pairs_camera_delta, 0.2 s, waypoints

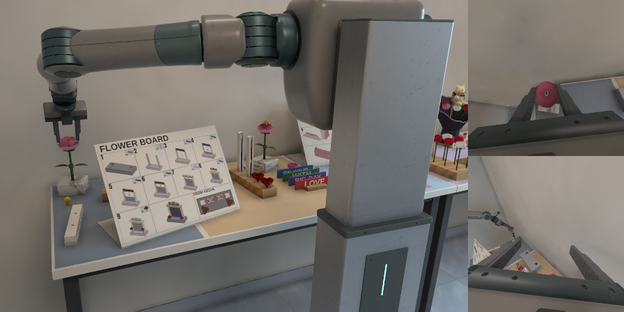R 199 -400 1577, -91 26 31, 31 -4 95, 128. L -593 -67 1410, -27 58 77, 91 -12 41, 52. Base. Camera 585, 1 -95 -31

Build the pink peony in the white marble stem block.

R: position x=+0 y=+0 z=+0 rotation rx=+0.0 ry=+0.0 rz=+0.1 | L: position x=+0 y=+6 z=+1 grip=-2 | base forward=+0 left=+0 turn_left=+0.0
